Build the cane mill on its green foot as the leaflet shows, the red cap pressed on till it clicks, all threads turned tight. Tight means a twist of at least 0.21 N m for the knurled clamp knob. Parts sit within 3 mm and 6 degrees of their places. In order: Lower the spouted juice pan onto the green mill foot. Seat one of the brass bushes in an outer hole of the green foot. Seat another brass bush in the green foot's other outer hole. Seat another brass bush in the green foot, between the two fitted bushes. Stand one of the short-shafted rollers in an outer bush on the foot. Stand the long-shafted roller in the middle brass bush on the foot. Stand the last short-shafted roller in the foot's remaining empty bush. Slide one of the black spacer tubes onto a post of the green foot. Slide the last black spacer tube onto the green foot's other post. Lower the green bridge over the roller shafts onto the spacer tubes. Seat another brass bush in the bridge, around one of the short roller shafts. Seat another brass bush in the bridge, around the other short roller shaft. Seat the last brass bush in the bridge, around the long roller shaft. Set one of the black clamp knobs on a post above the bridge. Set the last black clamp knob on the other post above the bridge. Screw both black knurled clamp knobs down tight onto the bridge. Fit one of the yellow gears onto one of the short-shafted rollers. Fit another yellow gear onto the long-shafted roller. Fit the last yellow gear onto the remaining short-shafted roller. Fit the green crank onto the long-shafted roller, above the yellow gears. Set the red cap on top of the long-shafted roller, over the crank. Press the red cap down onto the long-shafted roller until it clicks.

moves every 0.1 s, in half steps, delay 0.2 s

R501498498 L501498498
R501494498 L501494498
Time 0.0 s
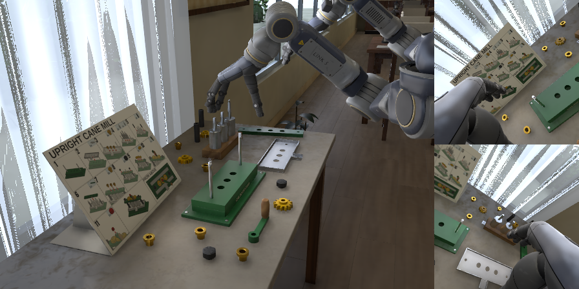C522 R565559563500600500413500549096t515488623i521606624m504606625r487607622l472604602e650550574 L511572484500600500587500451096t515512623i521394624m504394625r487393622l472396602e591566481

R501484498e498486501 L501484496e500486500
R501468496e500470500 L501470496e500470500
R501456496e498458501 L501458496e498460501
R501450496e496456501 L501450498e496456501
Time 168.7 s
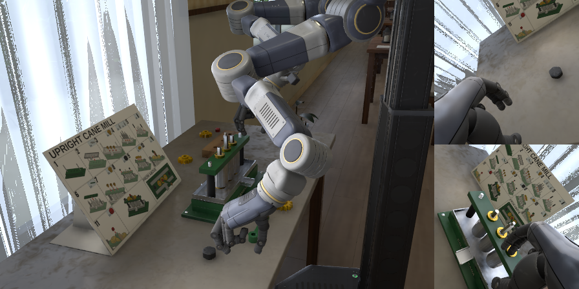C522 R529609536499600499402499483045t515517625i523577625m506577626r490540566l478539559e522534606 L510622417501600500599499484045t514483624i524423625m506423625r490459566l479461560e511549475

R556592516e518570475
R554592515500502500500e521568478
R545582513e522560482
R536566511e519546487
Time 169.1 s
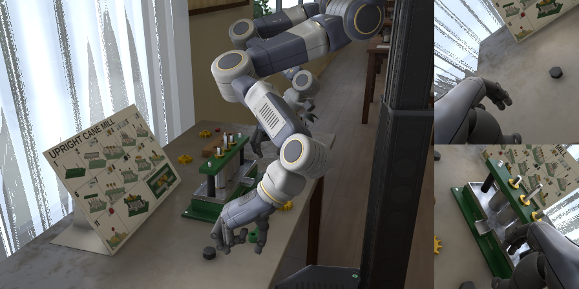C522 R541629540499600500401499484045t515517625i523577625m506577626r490540566l478539559e526549600 L510622417501600500599499484045t514483624i524423625m506423625r490459566l479461560e511549475

R523542509
R512516505
hold
hold
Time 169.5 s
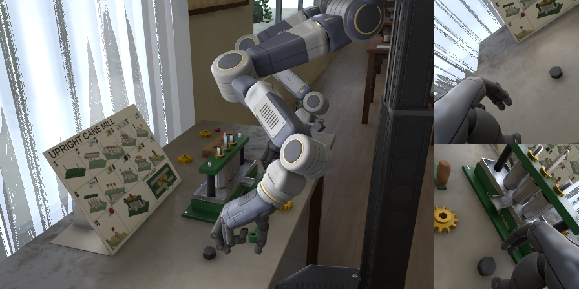C522 R547642542499600500401499485045t515517625i523577625m506577626r490540566l478539559e529556598 L510622417501600500599499484045t514483624i524423625m506423625r490459566l479461560e511549476

hold
R502512493500502500500
R502526485499504498500
R503528487501504498500
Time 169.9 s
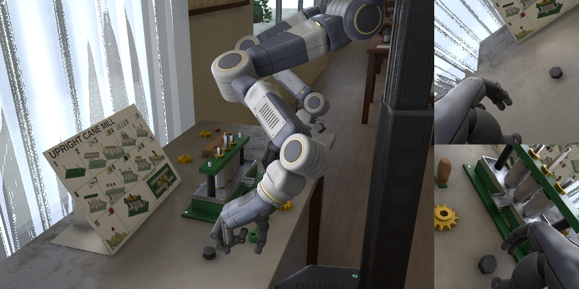C522 R547642542499600500401499485045t515517625i523577625m506577626r490540566l478539559e529556598 L510622417501600500599499484045t514483624i524423625m506423625r490459566l479461560e511549476

R502526493500504500500t500506500i500496500m500495500
R503524497t500514500i500488500m500487500e506510490
R502520501i500488500
R502512501t500513500i500488500m500487500
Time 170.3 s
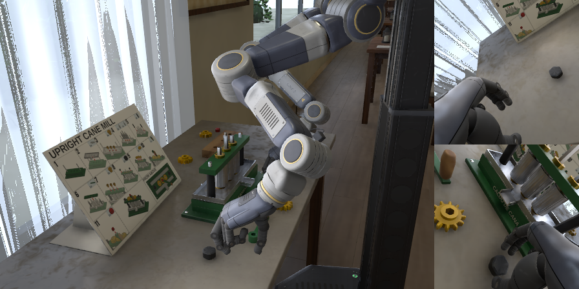C522 R547649539500600500401500488035t515522625i524573625m506572626r490540566l478539559e531561596 L510622417501600500599499484045t514483624i524423625m506423625r490459566l479461560e511549476

R502504501t500503499i500499500m500499499
Rt501511496i499498498m500497497r500500498l501500498
Rt502518494i499495498m500495496r500500497
Rt502518494i499493498m500493497l501500497
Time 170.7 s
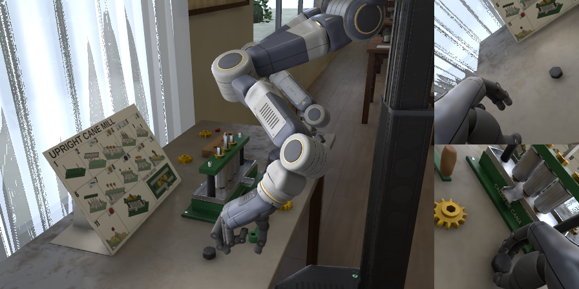C522 R547650539500600500401500488027t515525626i524568626m506566626r490540566l478539559e532562595 L510622417501600500599499484045t514483624i524423625m506423625r490459566l479461560e511549476

Ri499491498m500491497r500500497
R501496502r500500497l501500498
R499476502l500500498
R495450505r500500497l500500498
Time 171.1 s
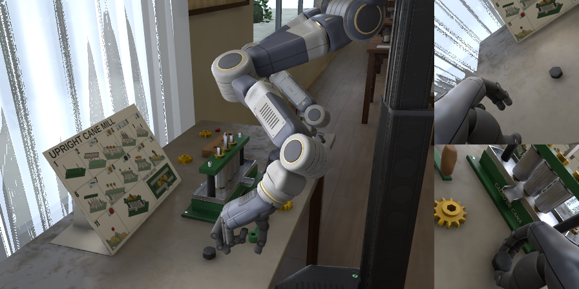C522 R547650539500600500401500488025t515528624i524569625m506567625r490540562l479539556e532562595 L510622417501600500599499484045t514483624i524423625m506423625r490459566l479461560e511549476

R485428512e475454523
R473414522500502500500r500501497l500501498e471438532
R467408525500504500500e475434540
R465408526500504500500e481432544
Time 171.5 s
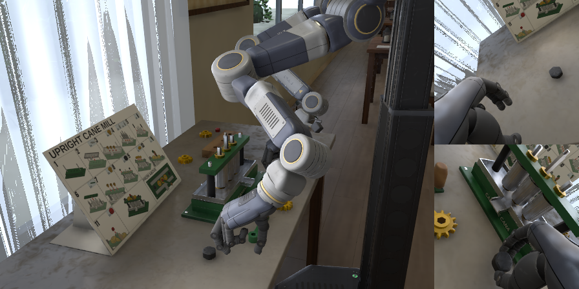C522 R544636542500600500401500488025t515528624i524569625m506567625r491540559l479540554e527553600 L510622417501600500599499484045t514483624i524423625m506423625r490459566l479461560e511549476

R465410526r499501498l500501498e485430547
R463410526502504499500e491428552
R455420532e501426558
R446432539500506500500t501516496r500502499l500501499e509426568
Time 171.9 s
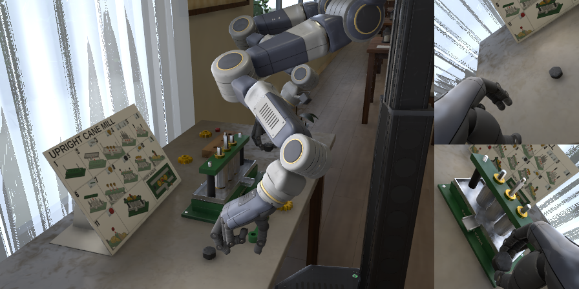C522 R535616547500600500400500491025t515528624i524569625m506567625r490541557l478541552e524537611 L510622417501600500599499484045t514483624i524423625m506423625r490459566l479461560e511549475

R435456546498506501500e521434573
R430478549500506500500e526446568
R439492545501506502500e524464552
R457496532e518480537
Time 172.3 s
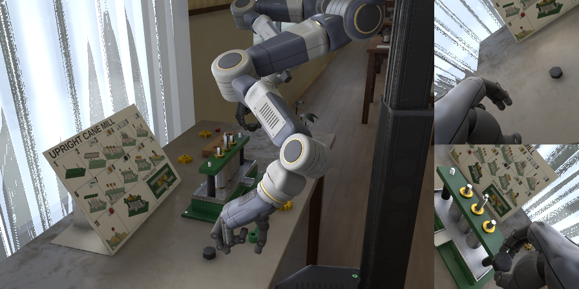C522 R521606556501600500400501495025t515527624i524568625m506567625r490543556l478542551e527523626 L510622417501600500599499484045t514483624i524423625m506423625r490459566l479461560e511549475

R479498516500502500500e510488514
R495498505500502500500
hold
hold
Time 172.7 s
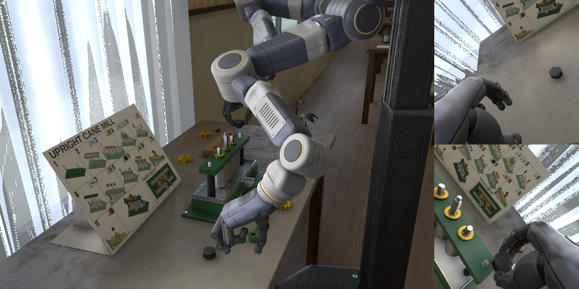C522 R515605561500600500400500498025t515527624i524568625m506567625r490543556l478542551e530520631 L510622417501600500599500484045t514483624i524423625m506423625r490459566l479461560e511549475

R504508491496500501500
R506514482492500500500
R506516484
R504516491496500501500
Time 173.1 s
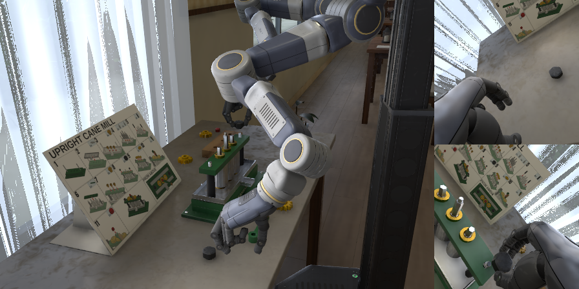C522 R516607558500600497400500498025t515527624i524568625m506567625r490543556l478542551e529522630 L510622417501600500599499484045t514483624i524423625m506423625r490459566l479461560e511549475

R503516497m500493498
R502514501
R502508501
hold
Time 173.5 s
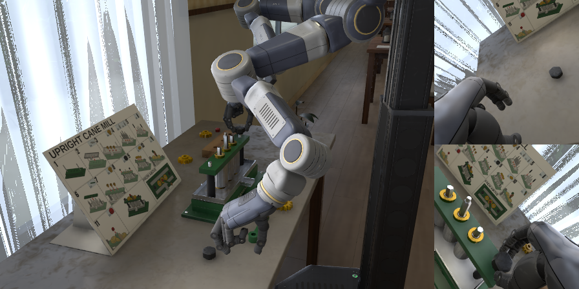C522 R516610557500600496400500498025t515527624i524568625m506567625r490543556l478542551e529526629 L510622417501600500599499484045t514483624i524423625m506423625r490459566l479461560e511549475

hold
R501504502t501513497i499493498m500494498
R501506502t500504499i500498499m500498499
Rt500499500i500501500m500501500
R502504501t500499499i500503500m500503500
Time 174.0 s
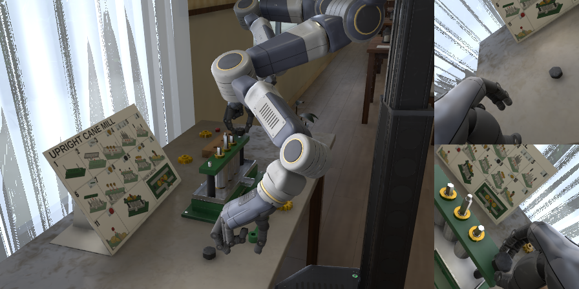C522 R516611557500600496400500498025t515527624i524568625m507566625r490543556l478542551e529527629 L510622417501600500599499484045t514483624i524423625m506423625r490459566l479461560e511549475

Rt500498500i500504501m500504501e497494495
Rt500497500i500505500m500505500
Rt500497500i500502500
R502494501 L505500505
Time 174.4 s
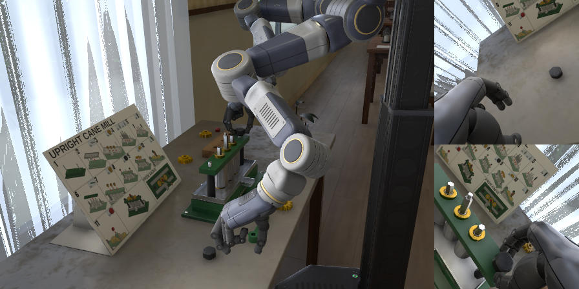C522 R516612557500600496400500498030t515524624i524570625m507569625r490543556l478542551e529526629 L510622417501600500599499484045t514483624i524423625m506423625r490459566l479461560e511549475

R502476501t500498500r500498504l500498503 L520510522498506501500
R502458506t500496500i500502500m500503500l500499503 L532522543498514501500e505518519
R493458527500494500500r500498507l501498506 L518532568501522502500e504520538
R482472548502488501500r500499505l500499502 L491540585501526502500e503518559
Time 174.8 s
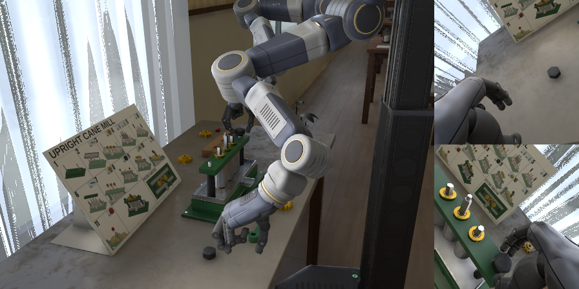C522 R516610557500600496400500498036t515522624i524573625m507573625r490543556l478542551e529525629 L512623419501600500598499482045t514483624i524423625m506423625r490459566l479461560e511550477

R473504565502486501500i500501500r500500504l501498504 L460542585500524500500e502512570
R472534574502484499500r500500502l501499503 L437542574500520500500e501502566
R470548574502484499500r500500502 L422540564500516500500e500498554
R471550572502484501500r500500502 L421538554500512500500e501496543
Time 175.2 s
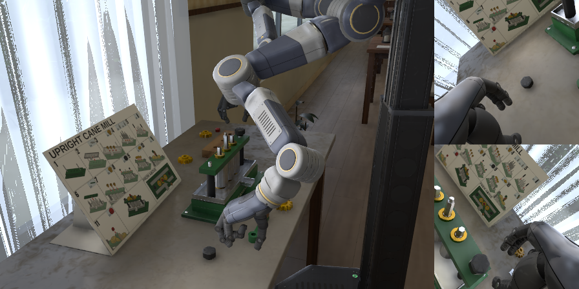C522 R511606568500600497401500489042t515518624i524575625m507575625r490540563l478539557e538515642 L508633437500600500593500464045t514483624i524423625m506423625r490459566l479461560e512554491

R474548569502484501500l500500501e548524548 L432530540500508500500e501498529
R475546564502486499500e544528540 L452520529501506502500e503498518
R481538553502488499500e527514524 L475508517
R487526538502492501500e513506511
